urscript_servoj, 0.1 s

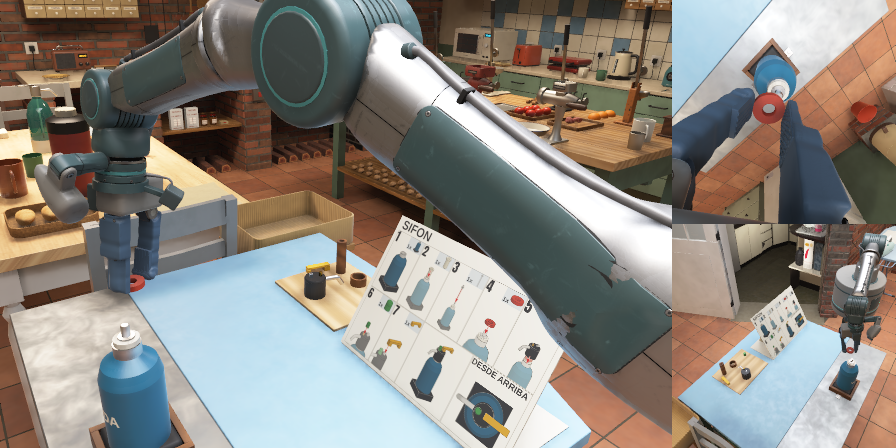R joints 65 56 53 9 73 -21, 368 -638 1113, 12 10 -99, 72 68 15, 34. Torso joints 332. Base. Camera 368 80 1496, -38 -84 -40, -92 40 3
servoj([1.1380, 0.9817, 0.9304, 0.1579, 1.2730, -0.3695])
rq_move(158)
set_torso([0.332])
set_base([0.000, 0.000, 0.0000])

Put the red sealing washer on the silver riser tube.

servoj([1.1388, 0.9808, 0.9322, 0.1589, 1.2720, -0.3706])
rq_move(172)
set_base([0.015, 0.001, -0.0065])
